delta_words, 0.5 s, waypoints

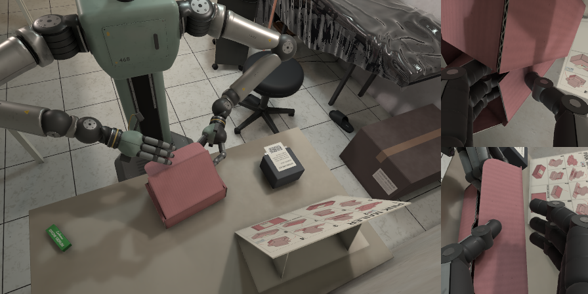R -116 715 472, 91 42 -2, 34 -76 -55, 33, tips 0 -25 144, 23 26 147, 0 26 146, -23 26 146. L 13 791 498, -21 14 -97, 98 8 -20, 20, tips 0 21 146, 23 -17 146, 0 -17 146, -23 -23 147. Base. Camera 898, 6 81 58, 100 -7 0

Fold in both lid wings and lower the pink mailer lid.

R right 1 down 3 near 2 tipaway 0 open 9t500491502i500500500m500500500r500500500 L right 72 up 17 away 22 tipaway 4 cw 14 tipleft 2 open 23t500511499i500485500m500485500r500483500 B501500500
